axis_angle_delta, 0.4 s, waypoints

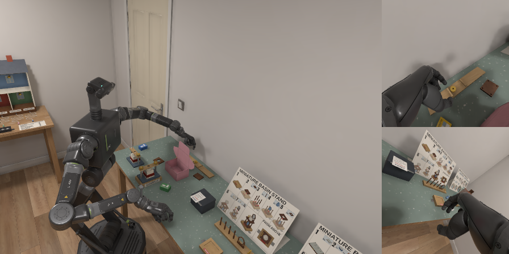R 475 -302 152, 35 -6 -94, 93 16 33, 40, tips 15 20 124, 24 74 125, 6 74 125, -10 40 66, -21 39 60. L 510 422 136, 23 -39 -89, -86 -51 0, 22, tips 15 -21 124, 15 -73 125, 7 -43 74, -10 -40 66, -22 -39 60. Base. Camera 653 -1138 1167, -9 88 -47, 99 14 8

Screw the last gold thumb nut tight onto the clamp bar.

right position: 0.1 0.0 -0.1; gripper: 3.9; thumb: 0.0 0.0 0.0; middle: 0.0 0.0 0.0; ring: 0.0 0.0 0.0; little: 0.0 0.0 0.0
left position: 5.3 -0.1 -10.2; rotation: 0.15 0.08 -0.98 0.2; gripper: 2.2; thumb: 0.0 0.0 0.0; index: 0.0 0.0 0.0; middle: 0.0 0.0 0.0; ring: 0.0 0.0 0.0; little: 0.1 0.0 -0.1
base: 0.0 0.0 0.0
